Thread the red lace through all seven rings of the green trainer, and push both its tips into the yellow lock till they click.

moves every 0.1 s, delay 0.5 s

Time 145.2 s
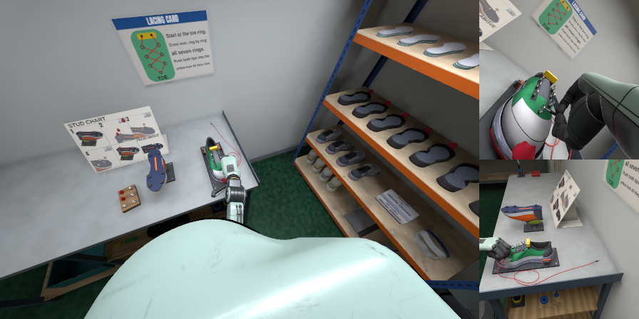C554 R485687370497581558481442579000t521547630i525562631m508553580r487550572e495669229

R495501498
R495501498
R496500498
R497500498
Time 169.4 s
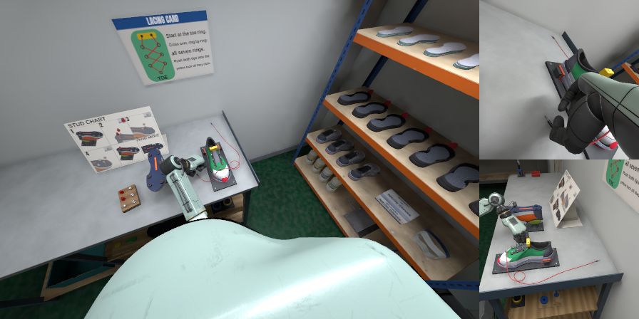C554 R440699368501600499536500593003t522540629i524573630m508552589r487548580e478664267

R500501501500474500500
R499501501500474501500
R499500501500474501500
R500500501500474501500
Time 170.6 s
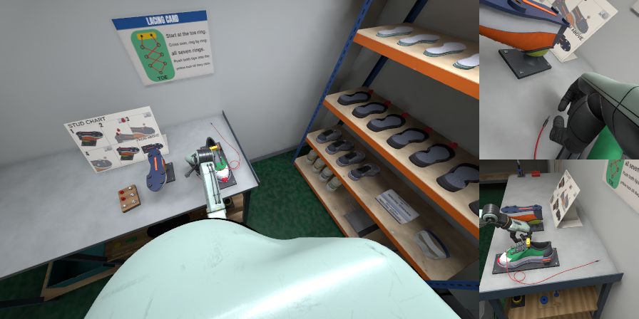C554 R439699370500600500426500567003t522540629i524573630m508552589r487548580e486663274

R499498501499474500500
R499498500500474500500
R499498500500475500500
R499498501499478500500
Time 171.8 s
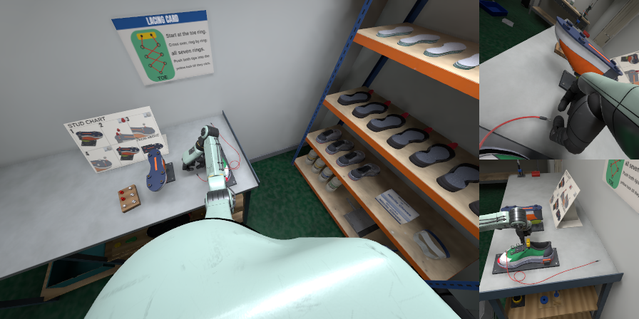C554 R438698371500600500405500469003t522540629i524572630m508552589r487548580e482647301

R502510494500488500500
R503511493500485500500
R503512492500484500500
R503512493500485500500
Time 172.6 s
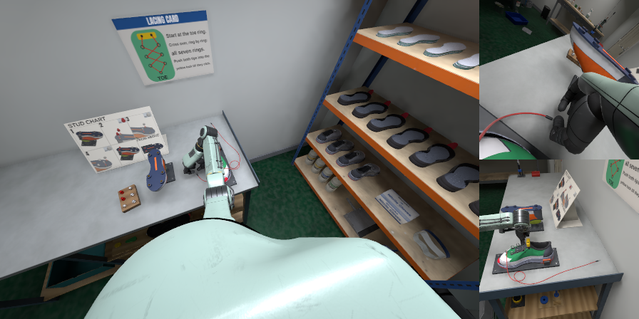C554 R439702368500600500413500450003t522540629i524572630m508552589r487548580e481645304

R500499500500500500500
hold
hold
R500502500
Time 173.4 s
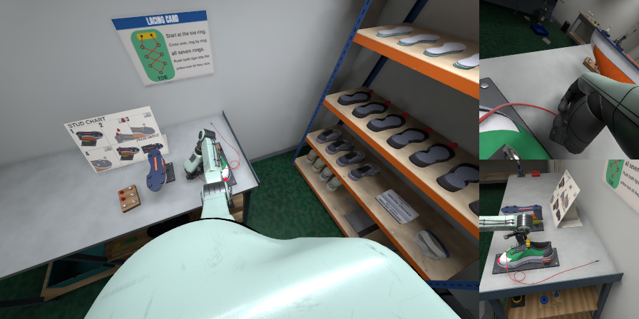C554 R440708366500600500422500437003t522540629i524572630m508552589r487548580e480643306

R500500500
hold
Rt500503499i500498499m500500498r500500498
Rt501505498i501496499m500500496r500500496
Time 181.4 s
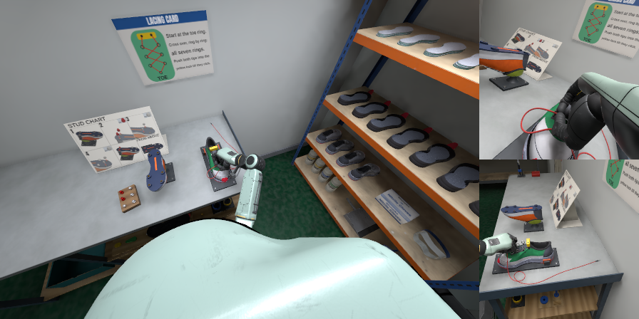C554 R471685368454588506443465574000t522548628i525566631m508554576r487551568e501666264

R504501503
R504501503
R503501503
R503501503
R504501503
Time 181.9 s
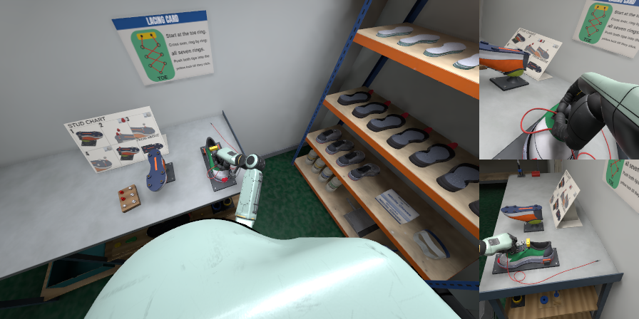C554 R472685369453588506442464573000t522548628i525566631m508554576r487551568e501666266

R504501503
R503500503
R502500502
R501500502
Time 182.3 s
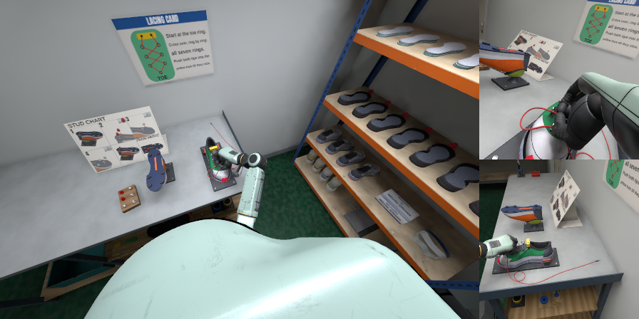C554 R473686370452588505441464572000t522548628i525566631m508554576r487551568e502665267

R502500502
R502500502
R502501501
hold
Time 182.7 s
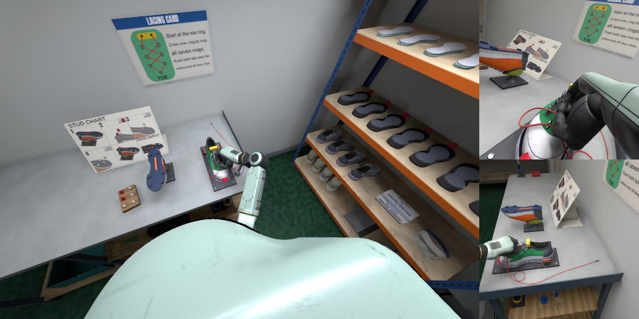C554 R475686371452588505441464572000t522548628i525566631m508554576r487551568e502665268

hold
hold
Rt504521487m500500499r500501499
Rt503516490i504484489m500499501r500500501
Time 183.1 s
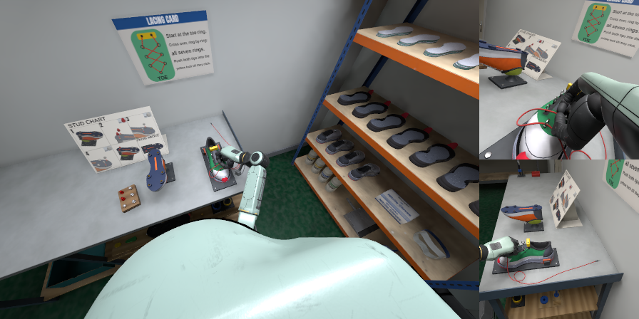C554 R475686372452588505441464572000t522548628i525566631m508554576r487551568e503664269

Rt501505496i501495495m500499507r500498506
Rt500495500i499504499m500499512r500498508
R500500501t500493500i499507500r500499507
Rt500492501i499507501m499500506r500499506
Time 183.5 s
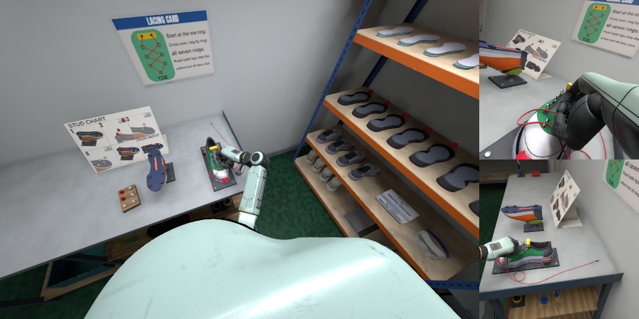C554 R476686372452588505441464572000t522548628i525566631m508554576r487551568e503664269

Rt500493501i500504501
Rt500497501i500501500r500499503
Rt500501500i500499500m500500501
hold
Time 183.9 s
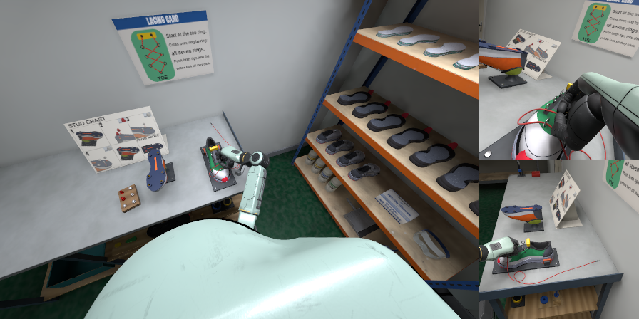C554 R476686372452588505441464572000t522546628i525568630m508552585r487550574e503664269

hold
hold
hold
R503494500501500500500
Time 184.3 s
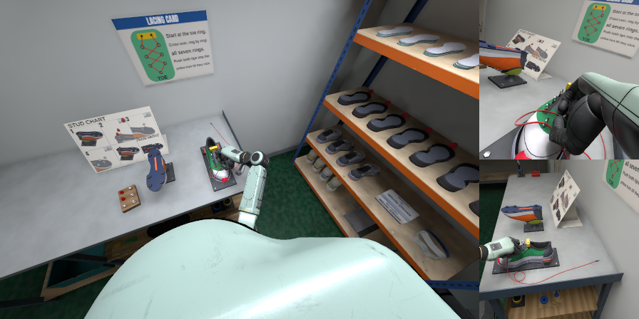C554 R476686372452588505441464572005t522538629i524573631m507552589r487548580e503664269

R508487500502502500500
R510488501505505499500
R508494502507509498500
R507498503509512497500
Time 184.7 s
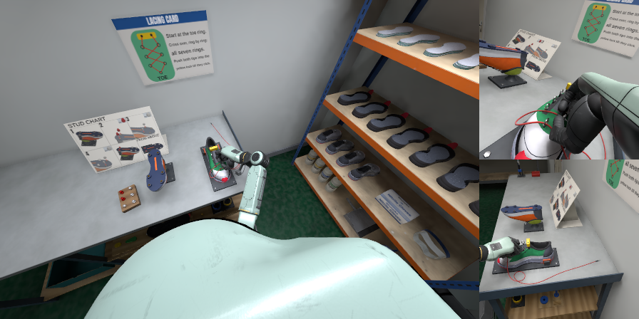C554 R476686372452588505441464572003t522540629i524572631m508552590r487548580e503664269

R507499503510512497500
R507499503510512497500
R507499504510512497500
R506499504510512497500
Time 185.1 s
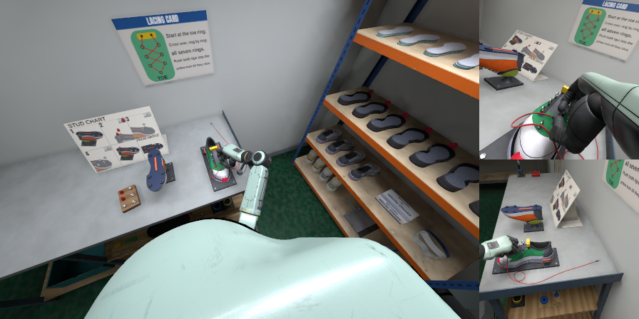C554 R479682373454588512444460573003t522541629i524572631m508552590r487548580e502665265

R505499503510511497500
R504500502508509498500
R503500501505506499500
R502500501502503499500
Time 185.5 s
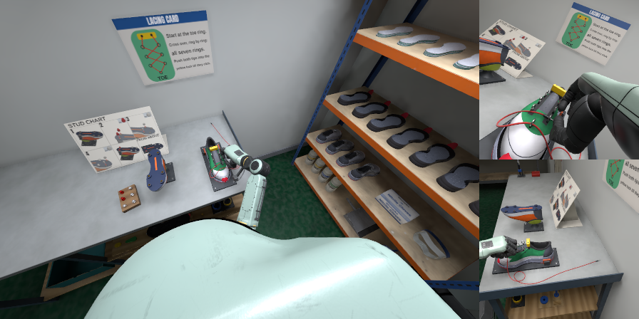C554 R482681375462586532456452576003t522541629i524572631m508552590r487548580e499668255

R501500501
hold
hold
hold
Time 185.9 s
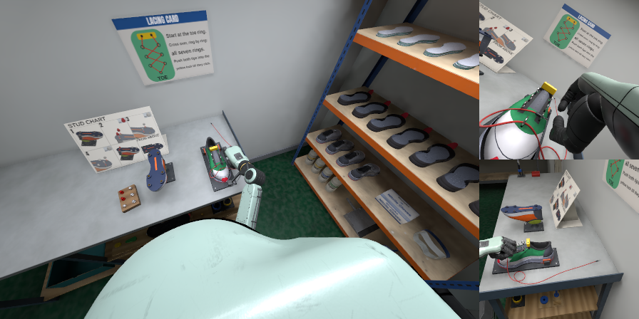C554 R485681377471583548466444575003t522541629i524572631m508552590r487548580e497669247

hold
hold
hold
hold
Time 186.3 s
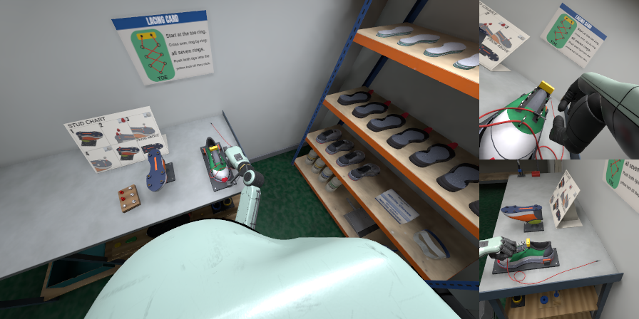C554 R486681377472582549467443575003t522541629i524572631m508552590r487548580e497669246

hold
hold
hold
hold
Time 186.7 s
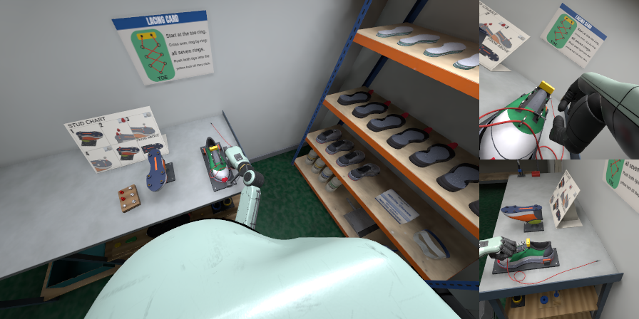C554 R486681377472582549467443575003t522541629i524572631m508552590r487548580e497669246

hold
hold
hold
hold
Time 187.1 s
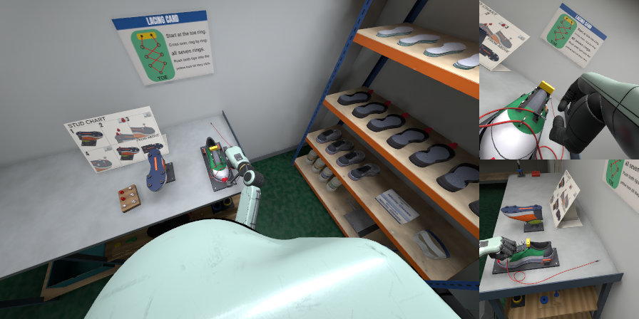C554 R486681377472582549467443575003t522541629i524572631m508552590r487548580e497669246

hold
hold
hold
hold
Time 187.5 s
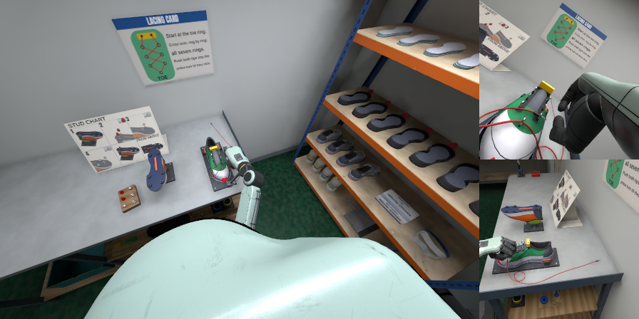C554 R486681377472582549467443575003t522541629i524572631m508552590r487548580e497669247

hold
hold
R500500500497501501500
R499501500492501503500
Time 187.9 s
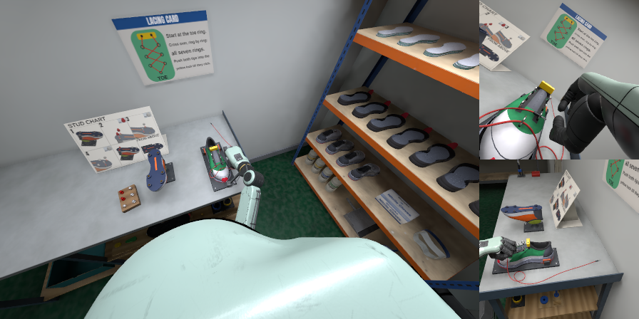C554 R486681377472582549467443575003t522541629i524572631m508552590r487548580e497669246

R498501500488502504500
R498501500484502504500
R498501500483502505500
R498501500483503505500
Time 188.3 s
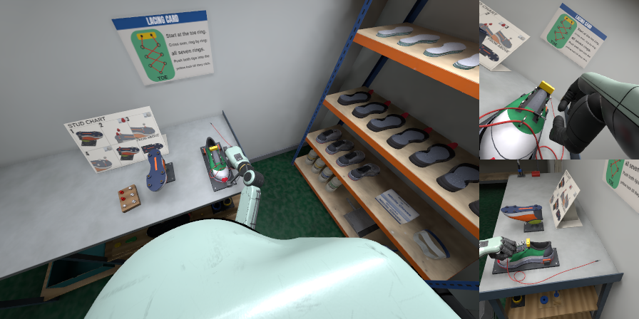C554 R486681377472583549467444576003t522541629i524572631m508552590r487548580e497669247

R498501500482503505500
R498502500482502505500
R498502500483502505500
R498502500484502505500
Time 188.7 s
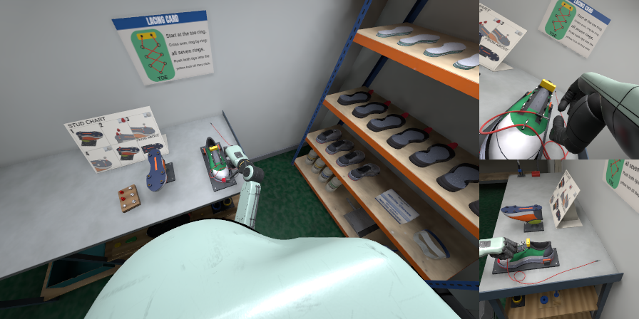C554 R485682377468589533472458586003t522541629i524572631m508552590r487548580e498668254

R497505500487502504500
R496507500490501502500
R495509499495500501500
R495509499
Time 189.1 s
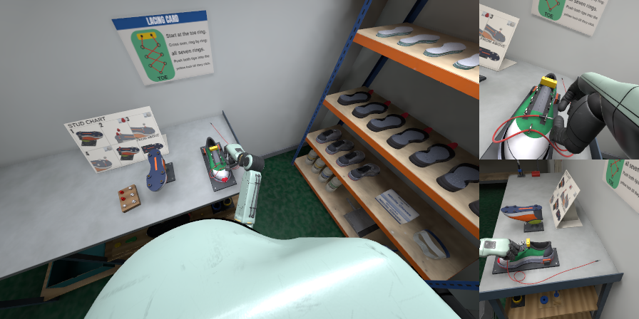C554 R483683375461592510479481596003t522541629i524572631m508552590r487548580e500666264

R497507498500500500500
hold
hold
hold
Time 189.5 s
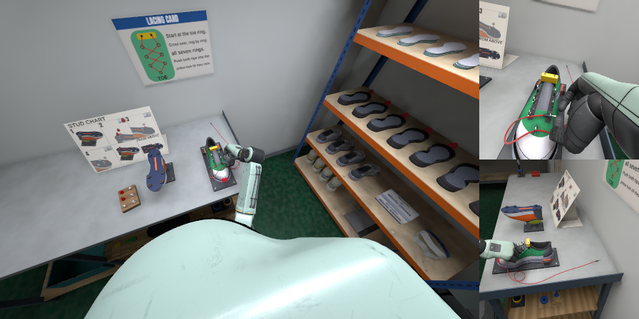C554 R482685375456590494482497598003t522541629i524572631m508552590r487548580e501665269

Rt500503500i500496500
Rt500504500i501495500
Rt500504500i501495500
Rt500504500i501495500
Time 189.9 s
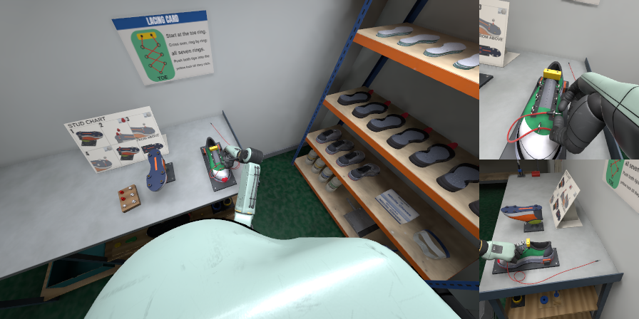C554 R481688374456590494482497598003t522541629i524572631m508552590r487548580e501665268

Rt500503500i500495500
Rt500503500i500496500
Rt500504500
Rt500500499i500499499
Rt501507496i502491495m500500498r500500498
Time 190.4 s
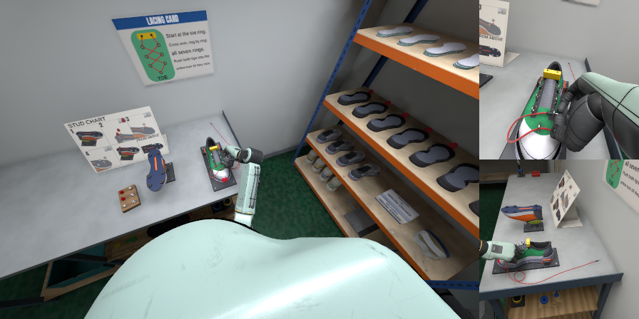C554 R481688374456590494482497598000t522545629i525567631m508552590r487548580e501665268

Rt502514491i503484490m500500496r500500496
Rt503520487i504480486
R499499500500499498500m500500496r500500496
R499498501502496495500t504521487m500500496r500500497
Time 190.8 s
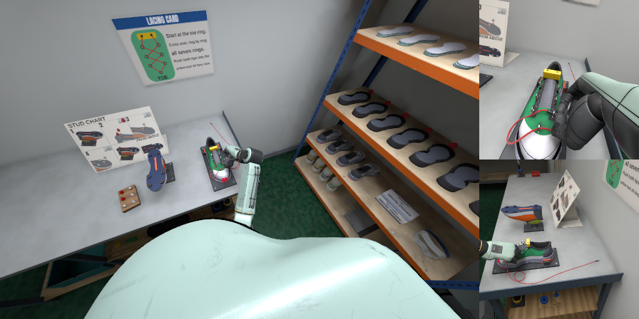C554 R481688374456590494482497598000t522548629i525564631m508552590r487548580e501665268

R500498501503495493500m500500496r500500497
R502499501m500500496r500501497
R503500501
R504501501m500500496r500501497
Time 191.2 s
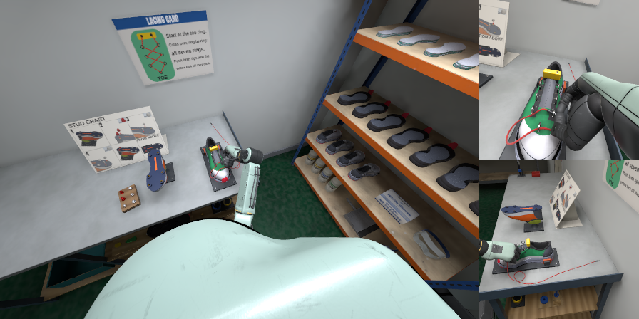C554 R481688374457590494481498598000t522547629i526562631m508552585r487548576e500665268

R508499502500500499500
R516496505501500498500t504521486m500501497r500501497
R523489506502500493500
R526474506505501484500
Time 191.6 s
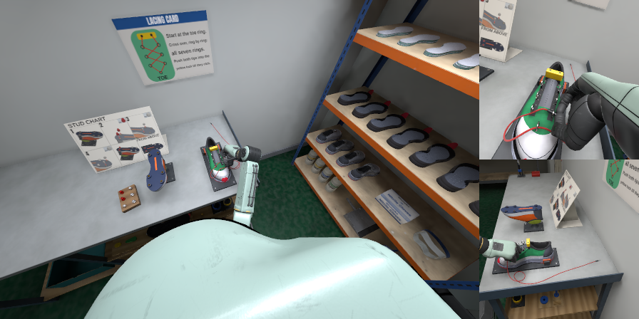C554 R482687375463593494476496597000t522547629i525563631m508553580r487549572e500664269

R526461506507502476500m500501499r500501499
R526455505508502471500
R528454505508502470500
R531452506508501471500
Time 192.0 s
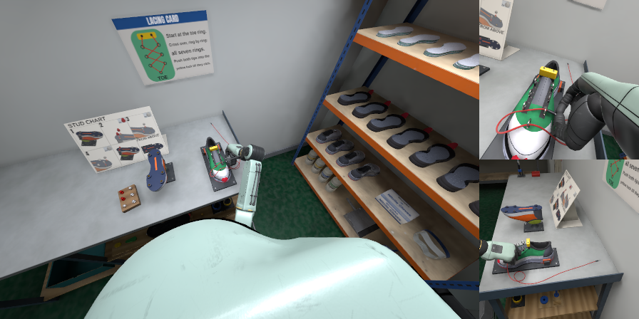C554 R488685376468595496476496597000t522548629i525563631m508553577r487550568e502664272

R535452508507501476500
R539452509504501484500
R537454508502499491500
R522460505499495496500
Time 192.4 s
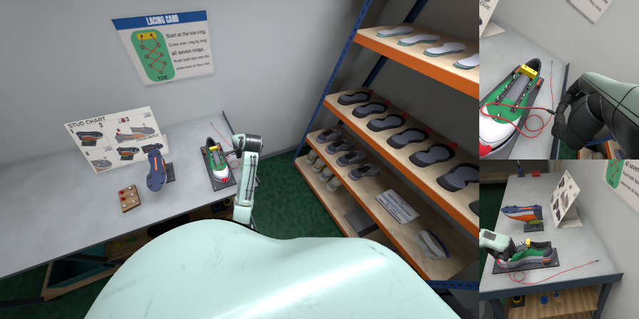C554 R502667380507599508477494597000t522548629i525563631m508554576r487551568e501662278

R508471502498493499500
R501486501
R499496500499499500500
hold
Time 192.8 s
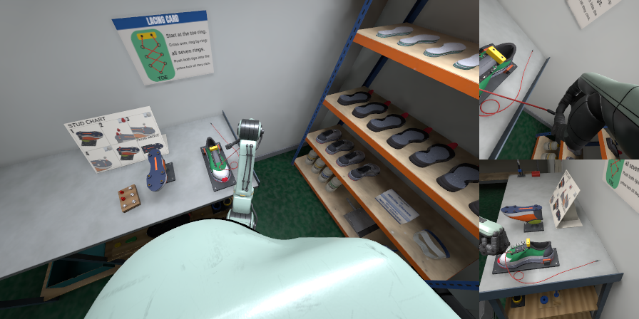C554 R519646383532594515476492597000t522548629i525563631m508554576r487551568e504656289

hold
R474505494498492502500
R446510487496484503500
R436511485495482502500
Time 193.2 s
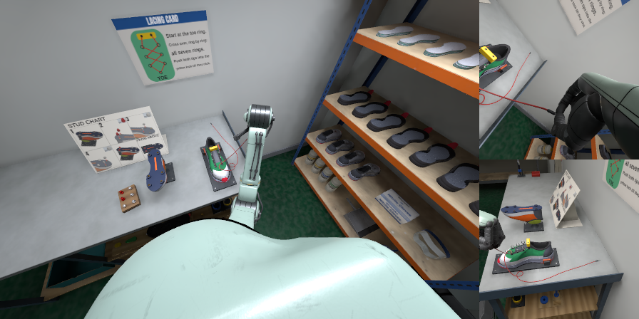C554 R521638384532594516469495595000t522548629i525563631m508554576r487551568e507652295

R436510485495482502500
R437511485494482503500
R438513486494481504500
R439517486494480504500
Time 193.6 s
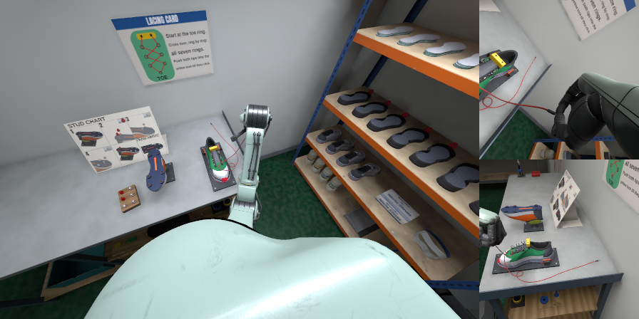C554 R509640381528595516458497591000t522548629i525563631m508554576r487551568e502653294

R441523487494480504500
R444531488494479504500
R449539489494479505500
R458546491494479505500
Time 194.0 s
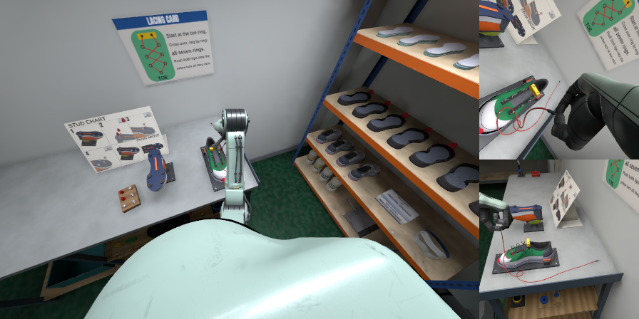C554 R482645375520597515435502576000t522548629i525563631m508554576r487551568e494654292

R465553493495479504500
R472558495495479504500
R478561497495481504500
R483561498495483504500
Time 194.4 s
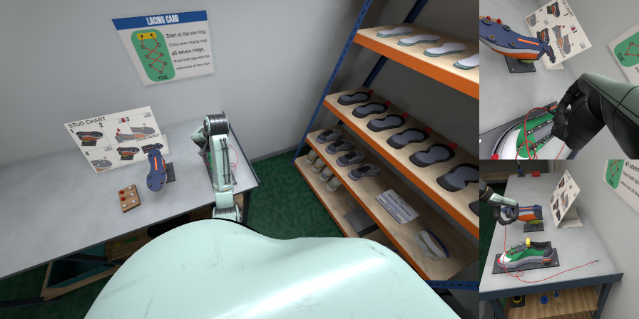C554 R457659369512599511415504552000t522548629i525563631m508554576r487551568e488657288

R486558499496484504500
R491548505498488503500
R495537511499492502500
R498525514
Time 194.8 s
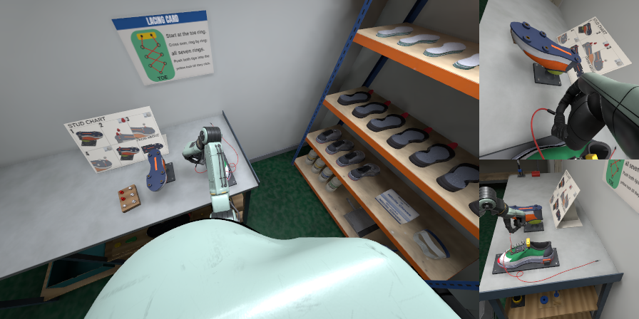C554 R444684367505600505403503523000t522548629i525563631m508554576r487551568e487658285

R500516513
R500508508
hold
hold
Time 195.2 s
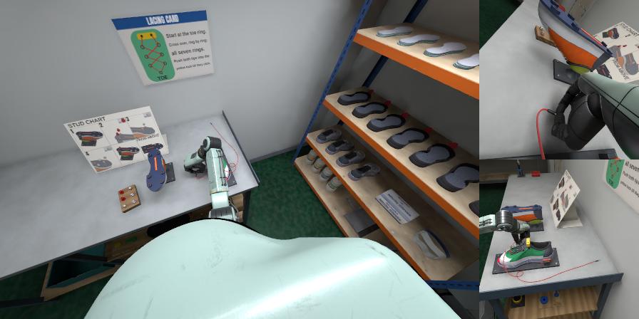C554 R439705369501600500400501504000t522548629i525563631m508554576r487551568e486656289

R500500500500500500500
Rt503513492i502488493
Rt500502499i500498499
Rt500499500i500501500
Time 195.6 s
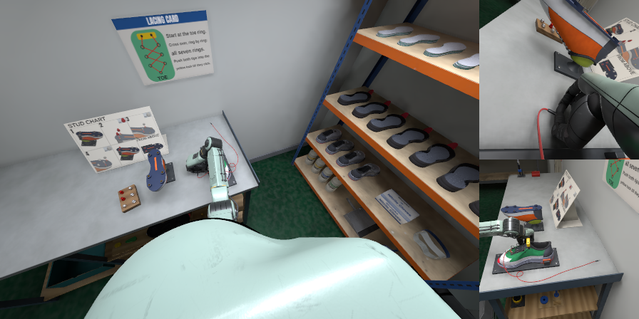C554 R439709372500600500400500504000t522548629i526562630m508554576r487551568e485654292

hold
Rt500499500i500501500
Rt500498500i500501500
Rt500495500i499504500
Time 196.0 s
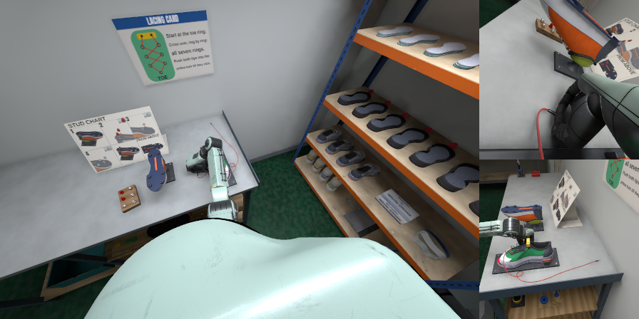C554 R439709372500600500400500504000t522547629i526562631m508554576r487551568e485654292

R500500500t500492500i499509500m500499506r500498505
Rt500495500i499508500m500499507r500499506
Rt500498500m500500507r500499506
Rt500501500m500500507r500499507
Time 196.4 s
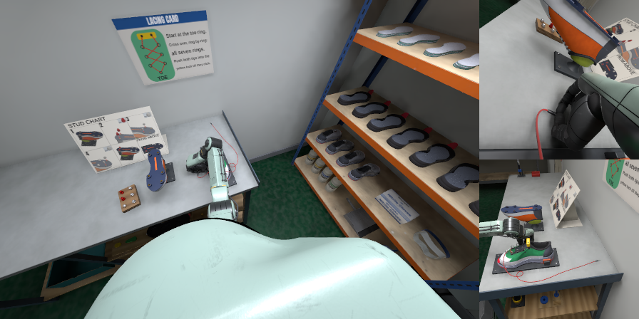C554 R439709372500600500400500504000t522546629i525563631m508554576r487551568e485654292

Rm500499506
Rr500499504
Rm500500502
Rr500500501
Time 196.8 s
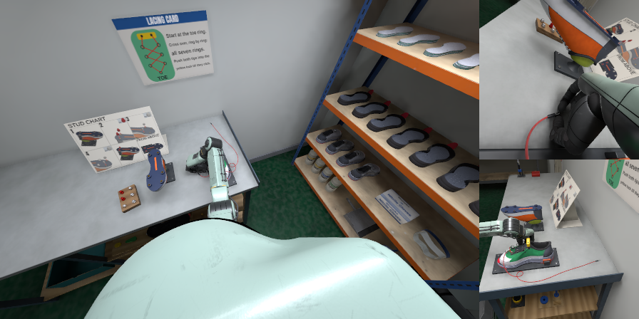C554 R439709372500600500400500504004t522539629i524572631m508553582r487550573e485654292

Rm500500501
R500496500500501500500
R500487500500503500500
R501481499500508500500
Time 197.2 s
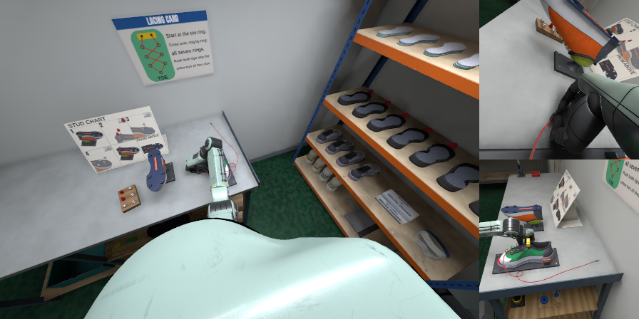C554 R439709372500600500400500504003t522541629i524572631m508552588r487548579e485654292

R501485498500516500500
R502491497500523500500
R502493497500526500500
R502494498500526500500
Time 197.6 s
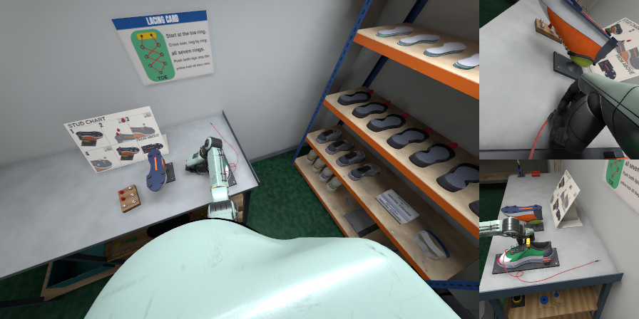C554 R439707372500600500400500506003t522541629i524572631m508552589r487549579e486654291

R502495498500526500500
R501496498500526500500
R501497497500526500500
R502498497501526500500
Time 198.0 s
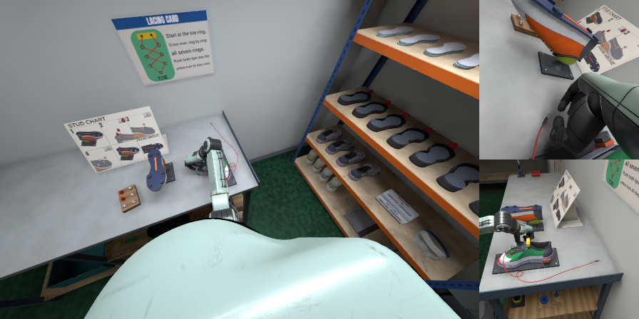C554 R440701372500600500407500537003t522541629i524572631m508552589r487549579e487659282

R502499497501526500500
R501500498500526500500
R501500497500526499500
R501500497500526499500
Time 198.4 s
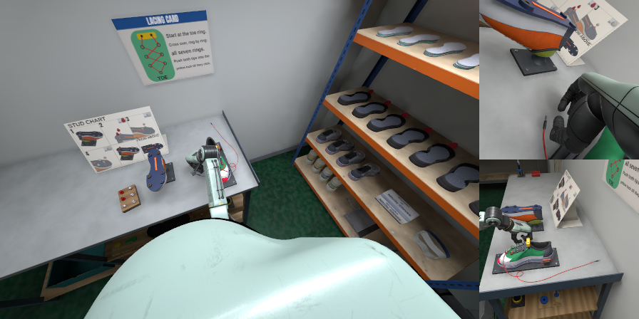C554 R441699371500600499429500571003t522541629i524572631m508552589r487549579e487663272

R501500497500526500500
R501500497500526500500
R501500497500526499500
R500500497500526499500
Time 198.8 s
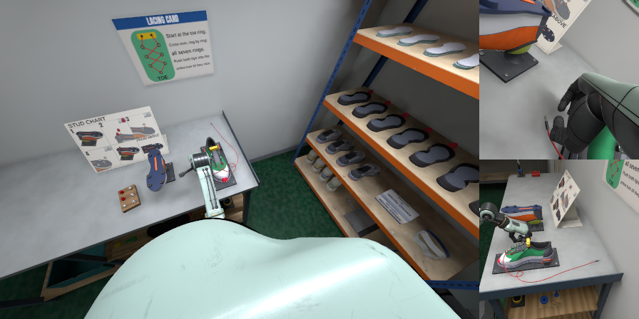C554 R442699370500600500463500593003t522541629i524572631m508552589r487549579e485665266

R500500497500526500500
R501501497499527500500
R501500497499527499500
R500499498500526499500
